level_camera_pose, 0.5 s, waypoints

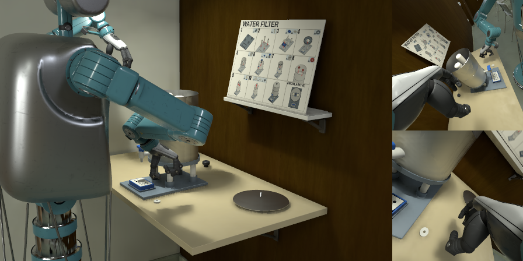R -99 520 1486, 0 100 -1, 92 0 39, 22, tips 16 21 106, 17 72 107, 6 44 74. L -313 182 1863, 0 100 0, -91 0 42, 47, tips 16 -16 124, 24 -78 125, 6 -78 125. Base. Camera 618, 0 23 97, 100 -1 0
R475630621500600499592500539022t500500500i500500500m500500500 L422546716500600500409500542047t500500500i500500500m500500500 B500500500

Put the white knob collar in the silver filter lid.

R467647628500600500594500535022 L418546721500600500404500530047
